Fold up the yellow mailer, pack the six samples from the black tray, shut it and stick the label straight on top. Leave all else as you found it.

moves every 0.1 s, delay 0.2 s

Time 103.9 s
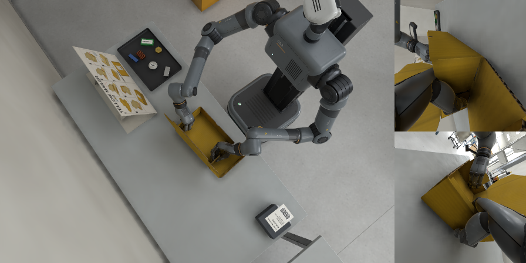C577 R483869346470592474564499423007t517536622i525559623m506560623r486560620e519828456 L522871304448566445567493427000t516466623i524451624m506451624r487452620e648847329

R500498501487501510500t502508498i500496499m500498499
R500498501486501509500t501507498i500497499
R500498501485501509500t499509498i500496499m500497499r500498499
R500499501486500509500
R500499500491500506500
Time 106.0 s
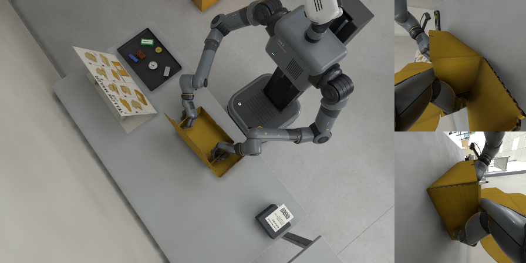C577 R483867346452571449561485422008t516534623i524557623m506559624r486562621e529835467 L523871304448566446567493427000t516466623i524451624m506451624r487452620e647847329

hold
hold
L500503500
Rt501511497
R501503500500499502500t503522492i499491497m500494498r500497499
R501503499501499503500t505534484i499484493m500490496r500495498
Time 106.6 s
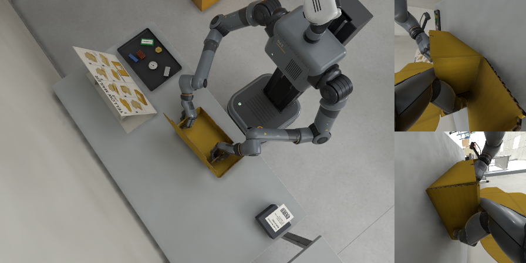C577 R482867345451570448561485422008t516534623i524557623m506559624r486562621e529835467 L522871304448566445568493427000t516466623i524451624m506451624r487452620e647847329

R502503499501499504500t505535482i499483492m500490495r500494498
R503503499501498504500t506535482i499484493m500490495
R504502498501498504500i499483492
R504502498501498505500
R505502498500498505500
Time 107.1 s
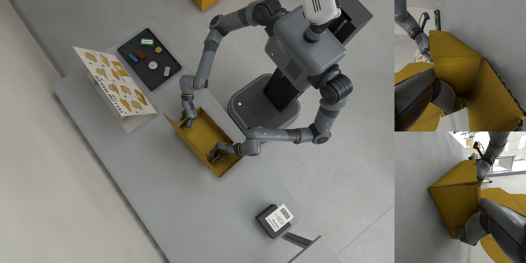C577 R482867346449570450563491423003t516536623i524555623m506557624r486560620e528835467 L522871304448566445568493427000t516466623i524451624m506451624r487452620e647847329

R504503498500499505500
R504504498501499505500
R504506498502499505500
R503508498502499505500
R503510499502499504500 Lt503481494i499510496
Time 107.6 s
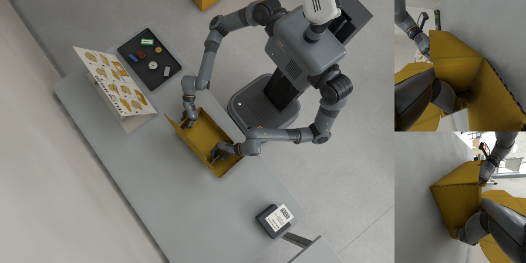C577 R482867345445569453564498423003t517536623i524555623m506556623r486558620e528835466 L522871304448566445568493427000t516466623i524451624m506451624r487452620e647847329

R503512499503499504500
R503514499503499504500t505536481r500499500
R503514499502500503500r500498500 L499503500
R502514499
hold
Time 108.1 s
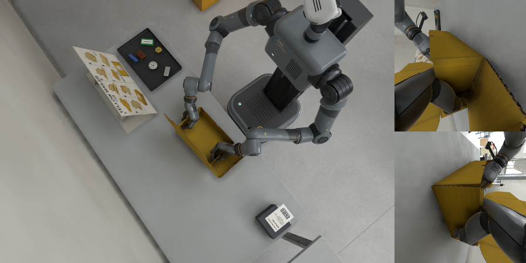C577 R483867345441567456564506423003t516536623i524555623m506555623r487556619e528835465 L522870304448566445568493427000t516465623i524451624m506451624r487452620e647847329

R502514499500499501500t506536481r500498499
hold
Rt505529487i499488495m500495498r500499500 L499504499t502484494i499508496m500502499
R502515499t504524490i499491496m500497498 L500505499t502485495i499508497
R503515499t503520492i499493497m500498499r500500501 L501506498t502486495i499509496
R503516499t503517494i500494498 L501507497t502488496m500502499r500501500
R503516499t503516495i500495499m500499500 L501507497
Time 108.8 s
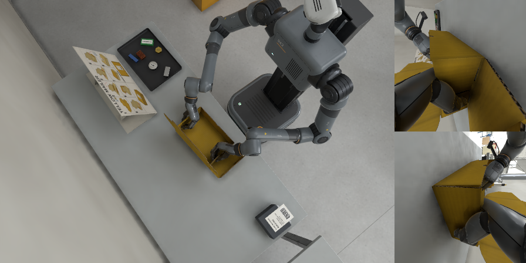C577 R483867345440567457564507423004t516535623i524555623m506555623r487555620e528835465 L522870304448565445568493427000t516465623i524450625m506450624r487451620e647847329

R503516499t503515495i500496499r500499500 L501508497i499508497
R502516499t503514496i500497499
L500509498t502488496
Rt504514496m500501500
Rt504514496i500498499
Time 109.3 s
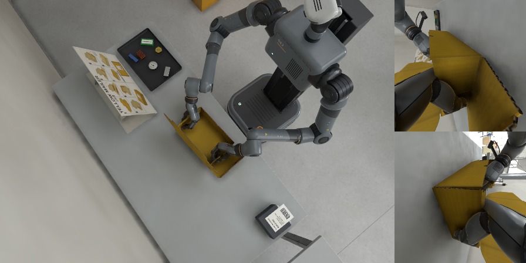C577 R483868345440568458563508423005t514533623i524555623m506555623r487555620e528836464 L523871303448566445568492427000t516465623i524450625m506450624r487451621e648847328

Ri500497499
Rt506525491i499491497m500496499r500498499
Rt508537483i499484493m500492497r500496499
R501516499t508538481i499484492
Rt508539480i499483491m500493496
R500517498i499483492r500496498
R499518498
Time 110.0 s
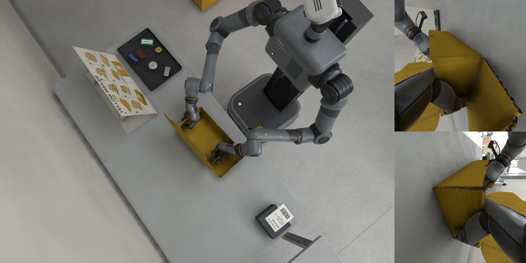C577 R483868345440568458563508423003t514534623i524554623m506554623r487553620e528836464 L523871303448566445568492427000t516465623i524450625m506450624r487451621e648847328

Rm500493497
hold
hold
R500513499
R501509500 L499508499
R500508502 L497507500500501500500
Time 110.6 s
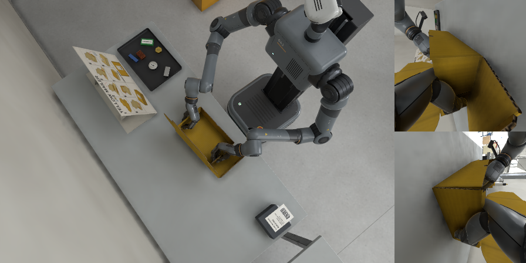C577 R483868345440568458563508423003t513534623i524554623m506554623r487553620e528836464 L523871303448566445568492427000t516465623i524450625m506450624r487451621e648847328

R499508504498500501500 L495507502500502500500
R498508506 L494506502500502500500
R497508509498501501500 L493506503500502500500
R496508511 L492506504500503500500
R496508510498501501500 L492507505500503500500
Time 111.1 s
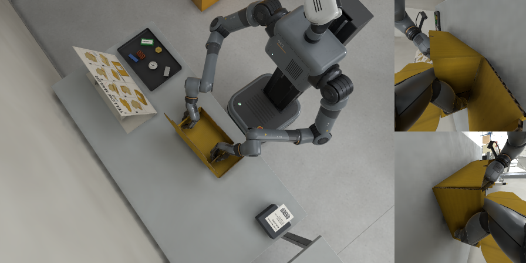C577 R483868347440568459562508422003t514535623i524554624m506555623r487554620e529836466 L521871304447566447566493425000t516465623i524450625m506450624r487451621e647847328

R496508509 L493507504500502500500t501489497m500501500r500502499
R496508508498500501500 L493506504500502500500
R497508506
hold
L499506499
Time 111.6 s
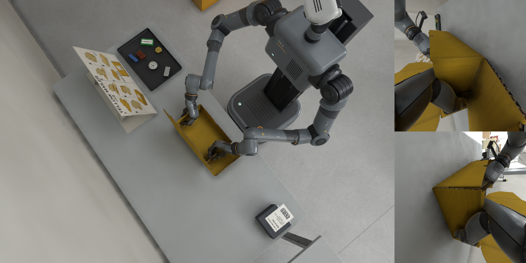C577 R482868350438568461559507419003t514535623i524554624m506555623r487554620e530836468 L518871307445566449563493423000t516465623i524450625m506450624r487452620e644846327

R498508502
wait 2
Lt501494498i500504498r500501500
Lt500499500i500501500m500501500r500501500
Lt500501500i500499500m500499500r500499500
Lt500501500i500498500m500498500r500498500
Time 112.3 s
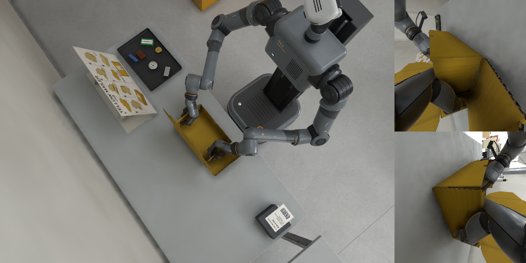C577 R482868350438568461559507419003t514535623i524554624m506555623r487554620e530836468 L518871306445566449563493423000t516466623i524450625m506450624r487452621e644846327

L499506499t500502500i500498500m500497500r500497500
Lt500502500i500497500m500496500r500497500
Lt501508500i501489500m500488500r499492500
Lt501515500i502483500m500484500r498481501
Lt502518499i502483500m500484500r499484500
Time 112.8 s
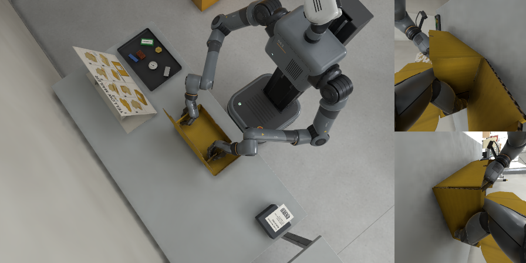C577 R482868350438568461559507419003t514535623i524554624m506555623r487554620e530836468 L518871306445566449563493423007t515469623i524447625m506446624r487448621e644846326

Lt501515499
Lt501510499r499494500
Lt500505499i500497500
Lt500494500i500501500m500501500r500501500
Lt500486501i500504500m500502500r501506500
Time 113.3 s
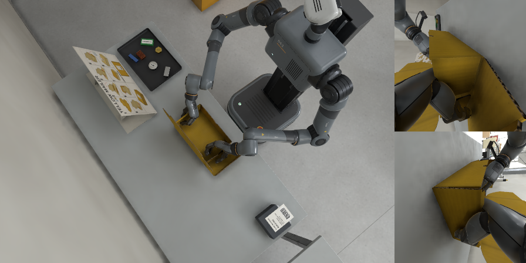C577 R482868350438568461559507419003t514535623i524554624m506555623r487554620e530836468 L518871306445566449563493423045t517490623i526429624m506428624r485429621e644846326

L500498501t500482499i499507499m500503499
L503482504
Rt508537481i499482491m500492495 L505469504501500500500t500501501i500495501m500498501r499494500e502498497
L506468502505500498500i501493501m500497501e499495493
R499508501499499502500 L507471499510501497500e497493488
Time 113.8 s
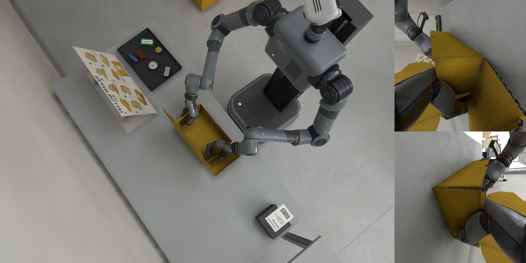C577 R482868350438568461559507420003t514535623i524555624m506555623r487554620e530836469 L520866307445566449563493423024t517473622i525435624m506431624r486434621e645845326

L507473496515501496500
L508474495518501495500
L507476494518501494500
R499508502 L507478494518501494500
L507479494518501494500
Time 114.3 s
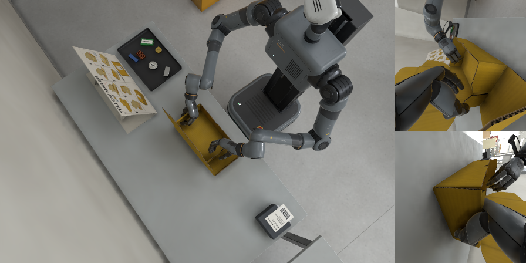C577 R482868350438568461559507420003t514535623i524554624m506555623r487554620e530836469 L525851307450580467562507422034t517479624i526428625m506428625r485428621e642841318

L506483495515501495500
L502491497
L500499499502500499500
hold
hold
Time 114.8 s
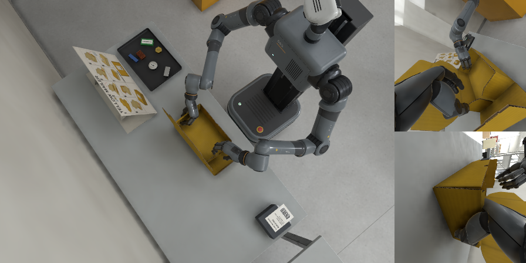C577 R482868350438568461559507420003t514535623i524555624m506555623r487554620e530836469 L528843305456589487562520424034t517479624i526428625m506428625r485428621e640838314

hold
L498501500
L497501500
hold
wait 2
L507498488508501499500
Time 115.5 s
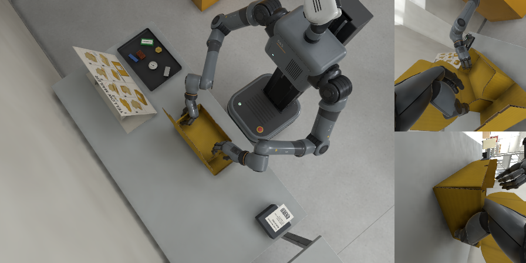C577 R482868350438568461559507420003t514535623i524554624m506555623r487554620e530836469 L528843305456589487562520424034t517479624i526428625m506428625r485428621e639838314

L515496476515502498500
L519494471517502497500
L519494471518502497500e495493493
L518495472518503497500
Rt507537482m500492497 L517496473518503497500
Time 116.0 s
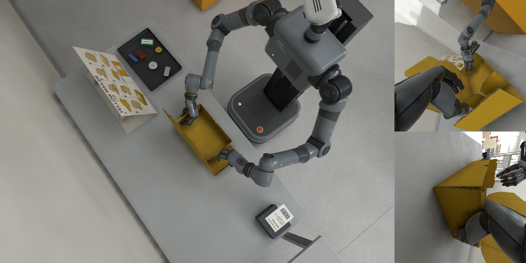C577 R482868350438568461559508420003t514535623i524555624m506555623r487554620e530836469 L536840295460591510561535429035t517479624i526428625m506428625r485427621e639835311

L516502475516502497500
L513510479514502499500
L508522487512501501500
L504531494509500503500
L501539497506500505500
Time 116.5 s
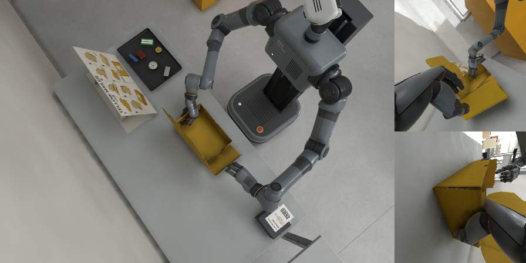C577 R482868350438568461559507420003t514535623i524554624m506555623r487554620e530836469 L543843284462585538558553439035t517479624i526428625m506428625r485427621e636832308

L500543499506500506500
L499545500506500505500
L499542499505500505500
L499527500
hold
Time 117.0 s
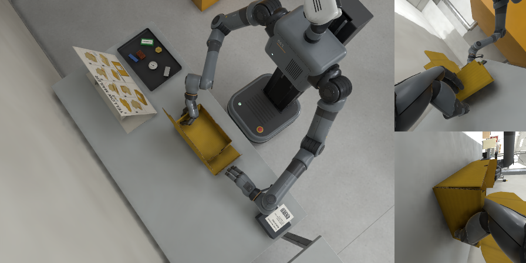C577 R482868350438568461559507420003t514535623i524555624m506555623r487554620e530836469 L544864284454575548552567446035t517479624i526428625m506428625r485427621e632835312

hold
hold
L499501499i500496500m500496500r500496500
Li501494501m500494502r500495501
Lm500494501r500495501
Li501494500m500494501r500494501
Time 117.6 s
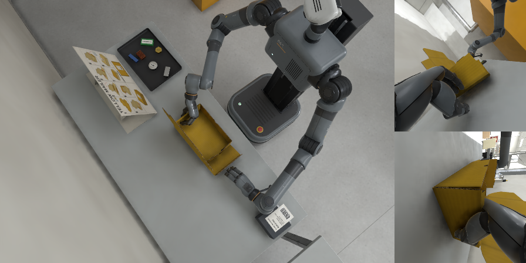C577 R482868350438568461559507420003t514535623i524555624m506555623r487554620e530836469 L544867284453574548552567447037t517479624i526426625m506426625r485425621e631835312

Li501494500m500494501r500494500
Li501494500m500494501r500494500
Li501494500m500494501r499494500
Li501494500m500494501r499494500
Li501494500m500494501r499494500
